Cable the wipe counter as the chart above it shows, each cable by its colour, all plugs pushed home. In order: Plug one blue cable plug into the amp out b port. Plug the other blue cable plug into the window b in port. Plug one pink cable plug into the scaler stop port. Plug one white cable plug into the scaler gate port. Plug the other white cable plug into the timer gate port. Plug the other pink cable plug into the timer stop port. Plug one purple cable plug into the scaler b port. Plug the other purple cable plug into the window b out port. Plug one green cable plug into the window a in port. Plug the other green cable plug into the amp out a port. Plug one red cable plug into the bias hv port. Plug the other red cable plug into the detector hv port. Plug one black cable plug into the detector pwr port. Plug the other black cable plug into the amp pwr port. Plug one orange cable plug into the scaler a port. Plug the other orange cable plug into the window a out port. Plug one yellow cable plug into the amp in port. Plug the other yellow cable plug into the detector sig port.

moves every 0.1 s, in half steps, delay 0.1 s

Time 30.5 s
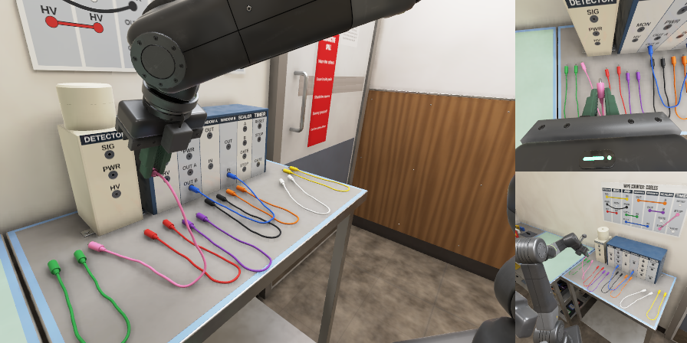C521 R459539351461586533565500576012e562453305

R590442484
R592448492
R595454502
R596468522
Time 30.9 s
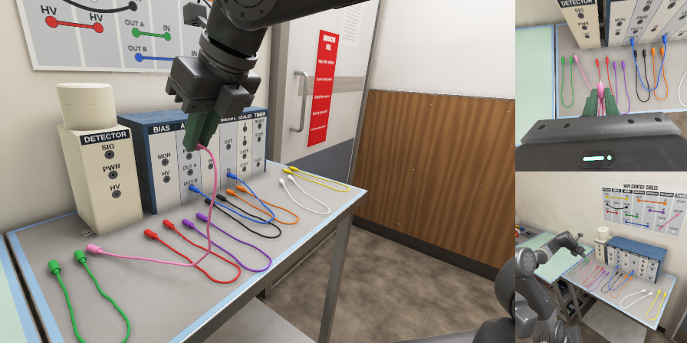C521 R479526348461586533565500576012e585449302

R594486541
R584504557
R577516569
R570524574
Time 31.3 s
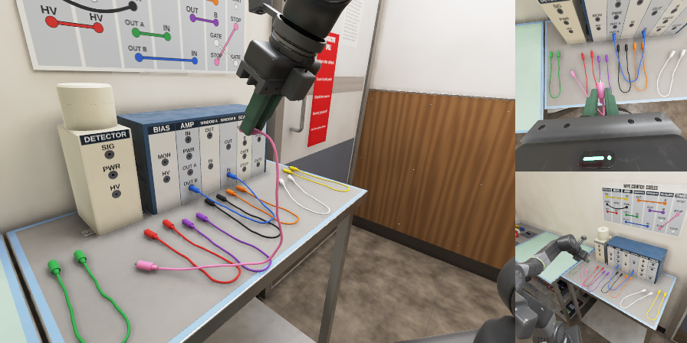C521 R499523356461586533565501576012e602450298

R566528579
R560530584
R552530588
R535530594
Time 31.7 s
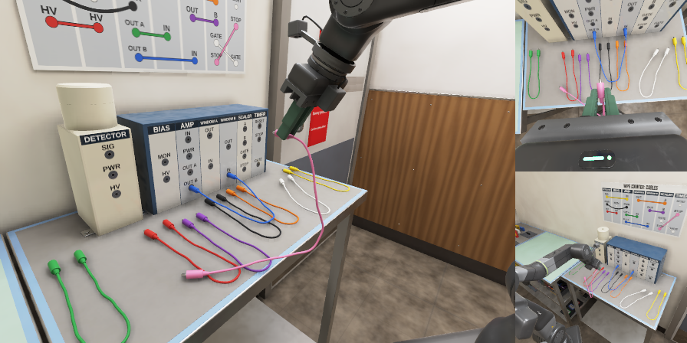C521 R514528373461586533565501576012e601450294

R518528600
R499526606
R483524605
R469524600
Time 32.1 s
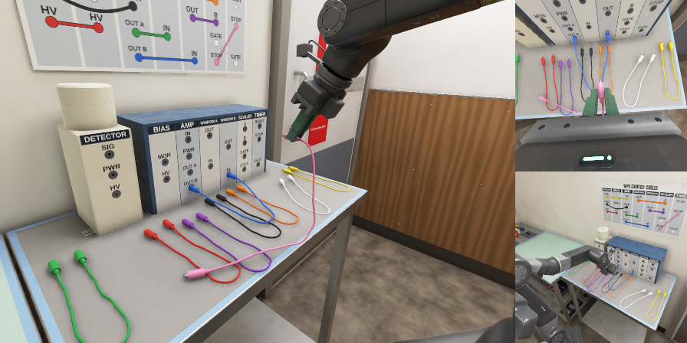C521 R519535395462586533565500576012e588449303

R462528595
R463540588
R465552582
R468562576
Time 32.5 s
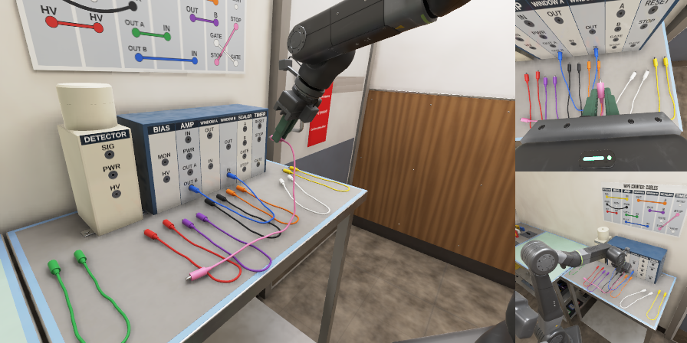C521 R512542416462587533565500576012e573453322

R472572570
R475580562
R477584556
R479582548
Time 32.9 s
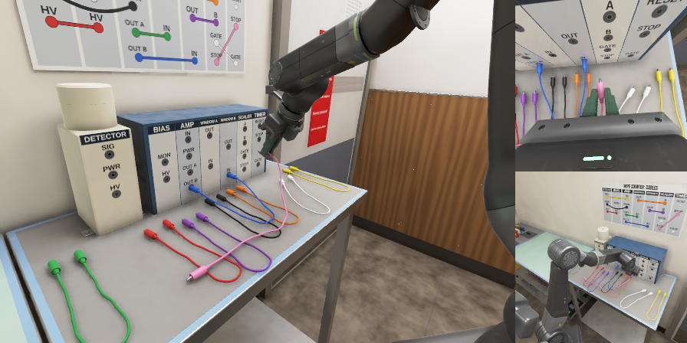C521 R505558432462587533565500576012e561461340

R482576540
R490552525
R495526513
R499510503
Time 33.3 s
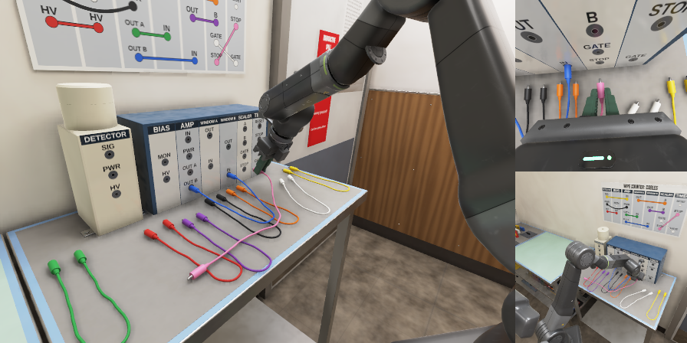C521 R501574442462586533565500576012e554469352

R500506500
hold
hold
R502498499
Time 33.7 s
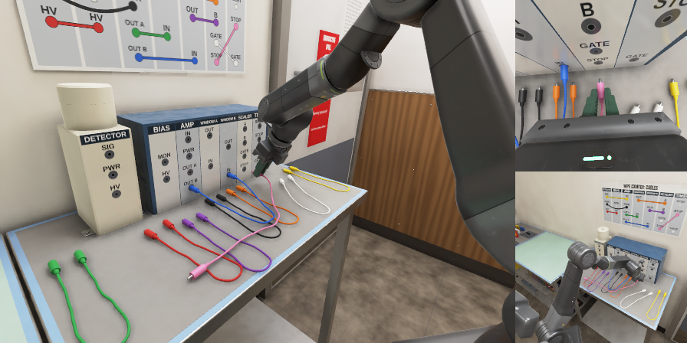C521 R501576443462586533565500576012e553470354

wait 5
R499498498
hold
hold
hold
R489500505
R480500514
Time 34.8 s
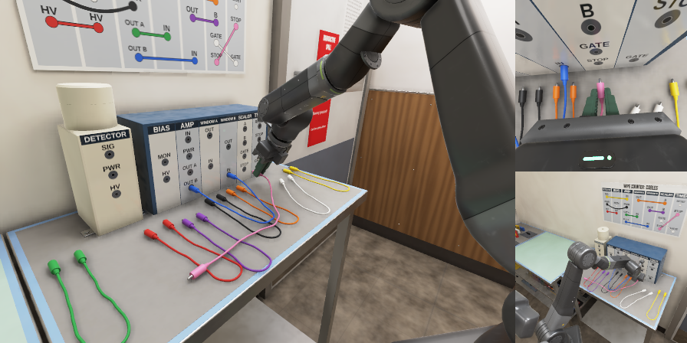C521 R501576443462586533565500576012e553470354

R478500518
R478500515
R482498513
R484496512
